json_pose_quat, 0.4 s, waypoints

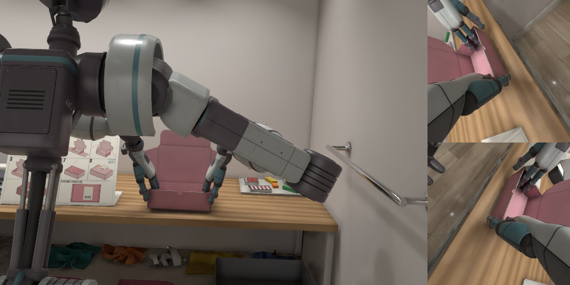R 599 -431 868, 23 -53 -81, 29 84 -46, 31, tips 89 108 107, 44 154 140, 8 165 147. L 600 -58 871, 25 53 -81, -28 84 46, 32, tips 89 -108 107, 43 -155 139, 9 -165 147. Base. Camera -930 -379 1329, 98 1 -17, 2 -100 3
{"right": {"position": [0.599, -0.431, 0.868], "rotation": [0.155, 0.111, 0.946, -0.263], "gripper": 0.031, "thumb": [0.089, 0.108, 0.107], "index": [0.044, 0.154, 0.140], "middle": [0.008, 0.165, 0.147]}, "left": {"position": [0.600, -0.058, 0.871], "rotation": [0.160, -0.104, 0.946, 0.263], "gripper": 0.032, "thumb": [0.089, -0.108, 0.107], "index": [0.043, -0.155, 0.139], "middle": [0.009, -0.165, 0.147]}, "base": [0.000, 0.000, 0.000]}

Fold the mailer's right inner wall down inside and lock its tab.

{"right": {"position": [0.599, -0.443, 0.870], "rotation": [0.155, 0.112, 0.945, -0.266], "gripper": 0.019, "thumb": [0.088, 0.108, 0.107], "index": [0.043, 0.149, 0.142], "middle": [0.007, 0.160, 0.150]}, "left": {"position": [0.600, -0.048, 0.873], "rotation": [0.163, -0.107, 0.944, 0.267], "gripper": 0.019, "thumb": [0.089, -0.107, 0.107], "index": [0.042, -0.149, 0.142], "middle": [0.007, -0.160, 0.150]}, "base": [0.000, 0.000, -0.001]}
